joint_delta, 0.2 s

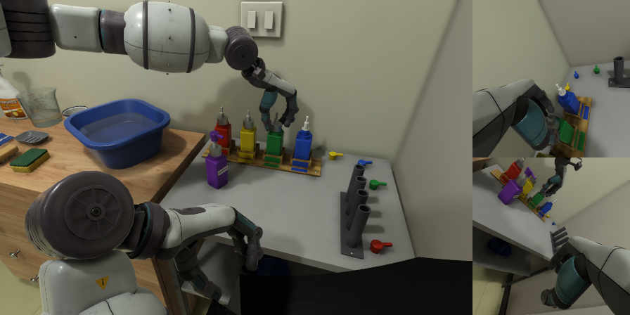R joints 16 -4 -52 138 -67 -115 19, 377 -19 911, 0 -39 -92, 95 -29 12, 50, tips 22 23 154, 30 93 155, 6 93 154. L joints 108 35 -97 84 76 -44 18, 857 67 939, 0 0 -100, -80 60 0, 39, tips 21 -30 153, 29 -91 154, 6 -88 153. Torso joints 479. Base. Camera 163 -145 1306, 74 37 -57, 44 -90 -2

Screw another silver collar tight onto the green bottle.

R499501500500501500501501t500500500i500499500m500500500 L450495571538307391757497t500499500i500504501m500502501 B500500500
